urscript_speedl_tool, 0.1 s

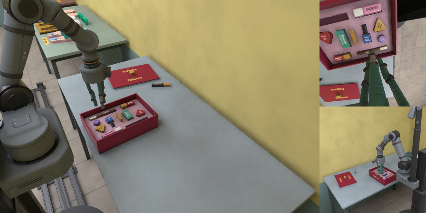R -273 636 812, 1 100 0, -43 0 -90, 30. Base. Camera 755, 0 63 78, 100 0 0

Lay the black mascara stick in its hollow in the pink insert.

speedl(in_tool([0.000, 0.000, 0.000, 0.00, 0.00, 0.00]), a=5)
rq_move(194)
set_base([0.000, 0.000, 0.00])
